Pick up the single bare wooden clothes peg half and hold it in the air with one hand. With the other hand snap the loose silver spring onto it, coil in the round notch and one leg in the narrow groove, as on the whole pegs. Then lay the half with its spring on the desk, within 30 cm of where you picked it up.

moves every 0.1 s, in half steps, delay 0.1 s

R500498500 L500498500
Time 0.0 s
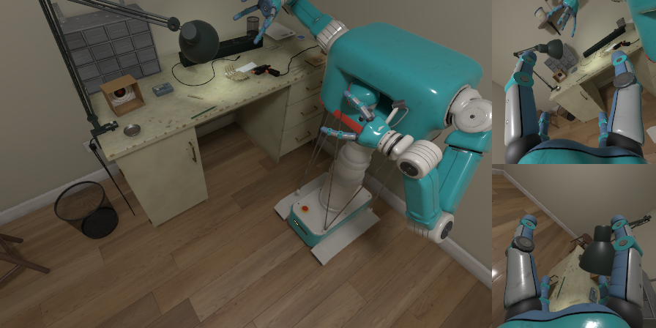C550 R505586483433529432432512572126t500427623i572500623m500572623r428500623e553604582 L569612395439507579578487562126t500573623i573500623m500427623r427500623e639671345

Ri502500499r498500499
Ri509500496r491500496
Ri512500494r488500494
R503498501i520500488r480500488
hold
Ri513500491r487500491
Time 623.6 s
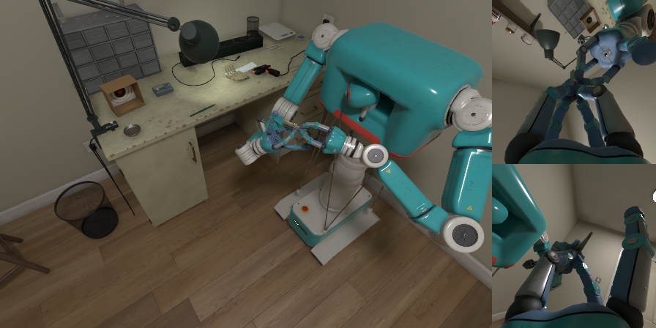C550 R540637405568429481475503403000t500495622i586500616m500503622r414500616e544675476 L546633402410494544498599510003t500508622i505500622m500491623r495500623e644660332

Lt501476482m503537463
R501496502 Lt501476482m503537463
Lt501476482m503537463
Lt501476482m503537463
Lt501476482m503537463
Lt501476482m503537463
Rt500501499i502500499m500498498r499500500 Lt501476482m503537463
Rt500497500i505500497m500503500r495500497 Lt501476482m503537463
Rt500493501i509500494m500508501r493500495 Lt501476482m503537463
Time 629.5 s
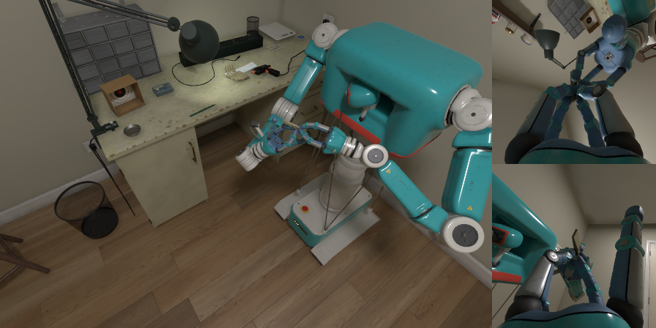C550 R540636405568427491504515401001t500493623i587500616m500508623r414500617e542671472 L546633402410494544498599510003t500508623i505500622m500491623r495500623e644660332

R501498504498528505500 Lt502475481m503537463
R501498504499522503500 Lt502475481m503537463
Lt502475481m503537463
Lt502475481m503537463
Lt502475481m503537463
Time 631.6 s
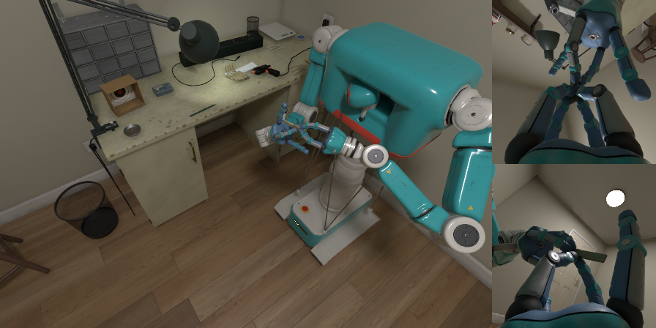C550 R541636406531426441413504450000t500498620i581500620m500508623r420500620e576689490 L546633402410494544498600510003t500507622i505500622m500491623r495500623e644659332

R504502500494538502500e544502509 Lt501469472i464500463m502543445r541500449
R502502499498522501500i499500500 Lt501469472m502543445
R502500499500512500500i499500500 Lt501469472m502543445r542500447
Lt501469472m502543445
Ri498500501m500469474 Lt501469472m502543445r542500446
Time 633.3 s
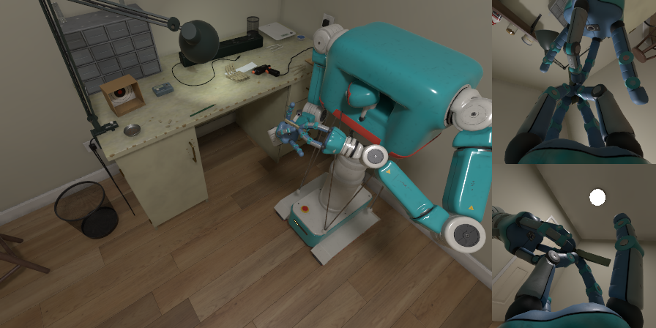C550 R542636406515424437403501475000t500500619i575500622m500509624r420500620e583690493 L546633402411494544498600510003t500507622i505500622m500491623r494500624e644659332

R499500496500520496500e518500508 Lt501470473m501543445
R499500498499522496500e519502510 Lt501470473m501543445
R499500498499516496500 Lt501470473m501543445
Lt501470473m501543445
Lt501470473m501543445
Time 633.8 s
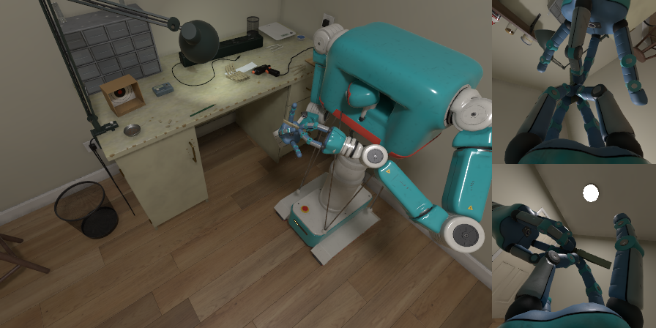C550 R542636405504423436401504489000t500501618i575500622m500509624r420500620e586690494 L546633402410494544498600509003t500507622i505500622m500491623r494500623e644660332

Lt501470473m501543445r542500444
Rt500518486 Lt501470473m501543445
Lt501470473m501543445
R501496502500502500500m500467467 Lt501471475i465500467m502542448r540500449
Lt501475481i471500476m502539458r537500459
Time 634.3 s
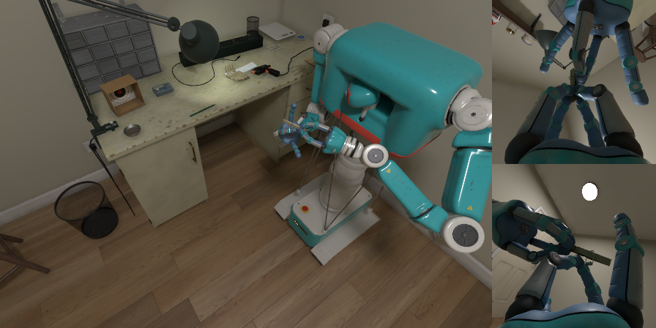C550 R541636405503423436401504490000t500504617i575500622m500505622r420500620e586690494 L546633402410494544498600510003t500508622i505500622m500491623r496500623e644660332

Rt500515487 Lt501477484i474500480m502537463r535500464
Rm500466466 Lt501477484m502538462
Rt500516486m500465465 Lt501477483m502538462
Rm500464464 Lt501476483m502538462
Rt500513488i498500501m500467468r498500499 Lt501476482m502538462
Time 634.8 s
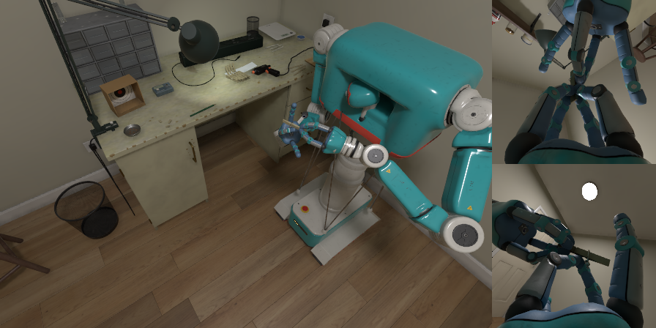C550 R541636405503423436401504490000t500503617i575500622m500507623r420500620e587690494 L546633402410494544498599510003t500508623i505500622m500491623r496500623e644660332

R500500500t500509491i501500499m500471475r495500497 Lt501476482m502537462
R500502500500496500500t500497498i511500494m500486489r494500496 Lt501476482m502537462
R500504500503494501500t500485504i516500491m500503499r490500493 Lt501476482m503537462
R497506499503492503500t500483505m500509501r487500490 Lt501476482m503537462
R496506500503484503500i511500492m500509502r488500490 Lt501476482m503537462
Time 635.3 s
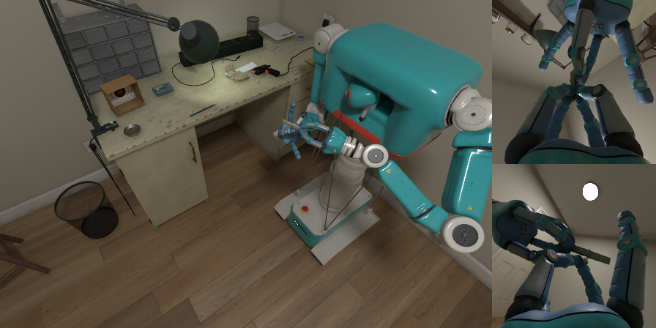C550 R541637405505424435401504487000t500497617i586500617m500507622r414500617e584690495 L546633402410494544498599510003t500508623i505500622m500491623r496500623e644660332

R496506500505476502500i508500494r492500493 Lt501476482m503537462
R496504500505468502500t500498501i506500495m500502501r497500497e435498513 Lt501476482i473500479m503537462
R494500500503460501500t500500501 Lt501476482m503537462
R494500500503456501500t500501501i502500498m500499500 Lt501476483m503537463r534500465
R494500500503456501500r498500498 Lt501476483m503537463
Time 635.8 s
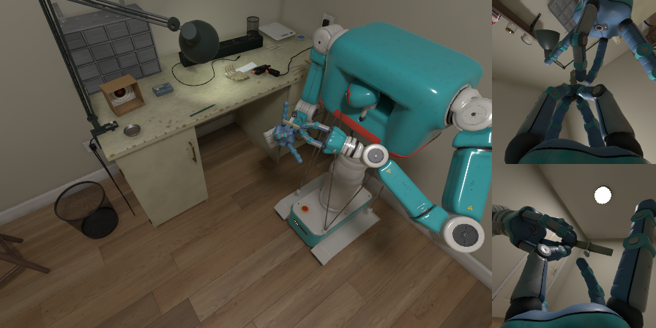C550 R540639405526426437409503459016t500485622i595500609m500514624r407500612e566689497 L546633402410494544498600510003t500508623i505500622m500491623r496500623e644660332

R494498500503456501500t500501501r498500498 Lt501476482m503537462
R494498500503456501500t500501500r498500498e445480473 Lt501476482m503537462
R494500500503456503500t500501500r496500496 Lt501476482m503537462
R495500498501456504500t500501500m500499499e456474461 Lt501476482m503537462
R495500498501456504500e467474450 Lt501476482m503537462
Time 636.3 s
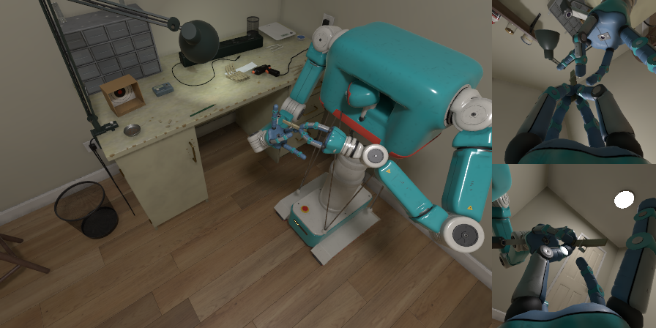C550 R539639405551429452434503425013t500487623i596500608m500513624r409500613e551683490 L546633402410494544498599510003t500508623i505500622m500491623r496500623e644660332

R495498498501456502500 Lt501476482m503537463
R496498500501458502500 Lt501476482m503537462
R494498502500460500500 Lt501476482m503537462
R494498500500460500500 Lt501476482m503537462
R494496500500460500500 Lt501476482m503537462
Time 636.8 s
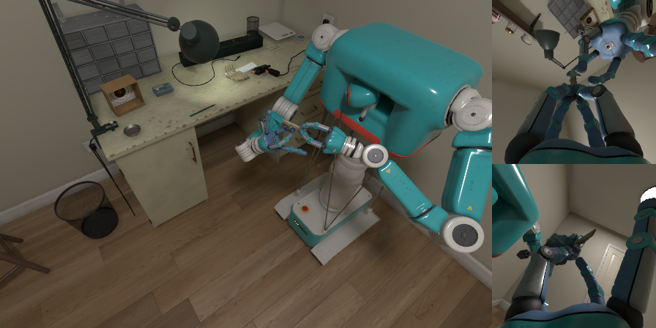C550 R537640405567429476469502405012t500487623i596500608m500512623r408500612e541674477 L546633402410494544498599510003t500508623i505500622m500491623r496500623e644660332

R494496502500462500500 Lt501476482m503537462
R496496501500464500500 Lt501476482m503537462
R500496500500470500500e481460465 Lt501476482m503537462
R500496500500478500500e473464480 Lt501476482i473500478m503537462
R499498503500488500500 Lt501476482m503537462
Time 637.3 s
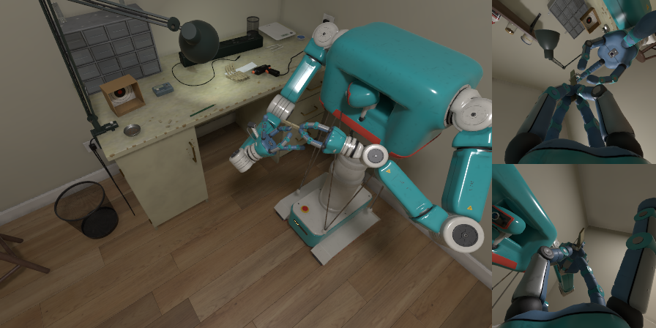C550 R536640406571429499501502400012t500487623i596500608m500512623r408500612e535663467 L546633402410494544498599510003t500508623i505500622m500491623r496500623e644660332

Lt501476482m503537462
Lt501476482m503537462
Lt501476482m503537463
Lt501476482m503537463
Lt501476482m503537463
Lt501476482m503537463
Lt501476482m503537463
Lt501476482m503537463r534500466
R501496502 Lt501476482m503537463
R503494503500498500500 Lt501476482m503537463
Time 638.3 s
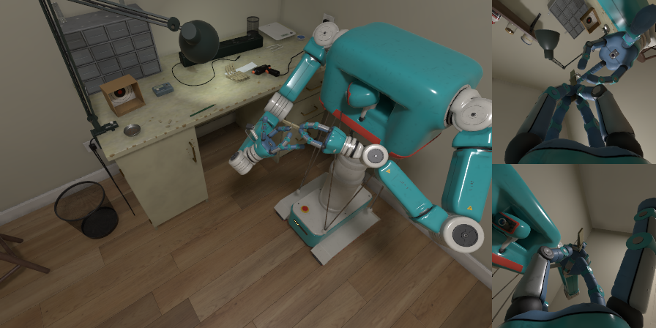C550 R536640406571429501505503400012t500487623i596500608m500512623r408500612e534662467 L546633402410494544498599510003t500508623i505500622m500491623r495500623e644660332

Lt501476482i472500478m503537463
R503496501500498500500 Lt501476482m503537463
R503494503502496499500 Lt501476482m503537463
R506490504502492499500 Lt501476482m503537463
R505488502 Lt501476482m503537463
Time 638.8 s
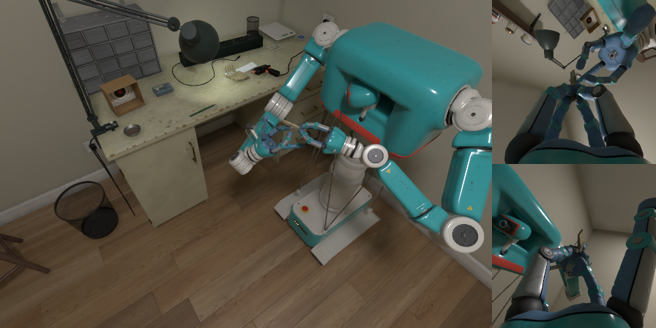C550 R536639407570429503508503400012t500487623i596500608m500512623r408500612e535663467 L546633402410494544498599510003t500508623i505500622m500491623r495500623e644660332

R502486499 Lt501476482m503537463
R500488500498498501500 Lt501476482m503537463
R500490500 Lt501476482m503537463
R502494499500500500500 Lt501476482m503537463
Lt501476482m503537463
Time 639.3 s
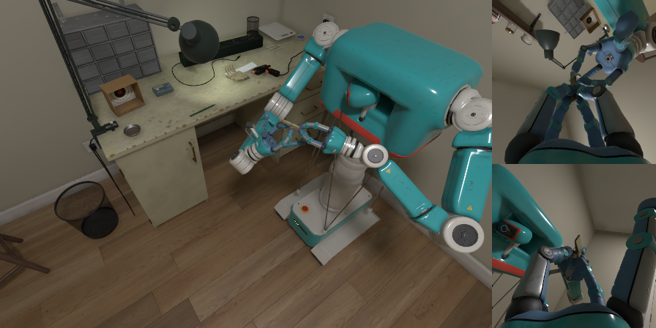C550 R537636406570429505510503401012t500487623i596500608m500512623r408500612e534662466 L546633402410494544498599510003t500508623i505500622m500491623r495500623e644660332

Lt501476482m503537463
Lt501476482m503537463
Lt501476482m503537463
Lt501476482m503537463
Lt501476481m503537463
R503496503500504500500 L500498500500506500500t501476481m503537463
R504494505498510501500e510518516 L499498496501516502500t501476481m503537463
R502494506498514501500 L495498493501524502500t501476482i472500477m503537463
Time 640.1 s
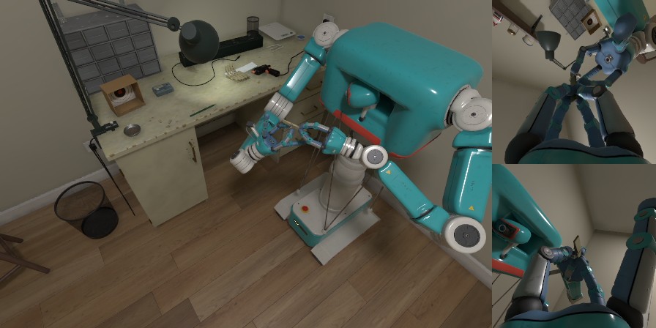C550 R537636407570429503508503400012t500487623i596500608m500512623r408500612e535663467 L546633402412494547498599510003t500508622i505500622m500491623r495500623e644659331

R501496504501514502500e511520519 L495496491501528502500t501476482m503537463
R501498504501514502500 L495496491501526502500t501476482m503537463
R503498501500510500500 L495498493501524502500t501476482m503537463
R501496502500506500500e510508503 L497498497500516500500t501476482m503537463
L499496498t501476482m503537463
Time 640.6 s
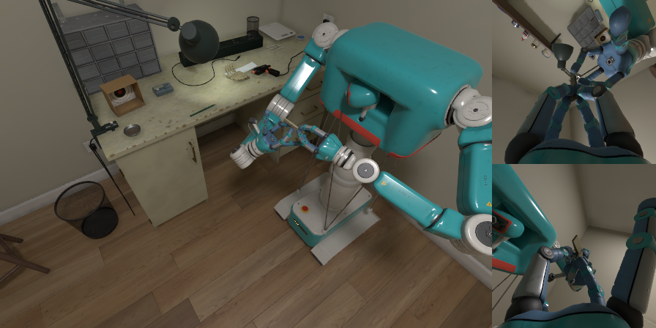C550 R537636407571430495496503400012t500487623i596500608m500512623r408500612e538668471 L544634400426492566500599511003t500508622i505500622m500491623r495500623e642641322

R503498501 Lt501476482m503537463
Lt501476482m503537463
Lt502476482m503537463r534500467
Lt502476482m503537463
Lt502476482m503537463
Lt502476482m503537463
Rt500501500m500499500 Lt502476482m503537463
Rt500504500m500496500 Lt502476482m503537463
R502496499502500499500 Lt502476482m503537463
Rt500504500m500495500 Lt502476482m503537463
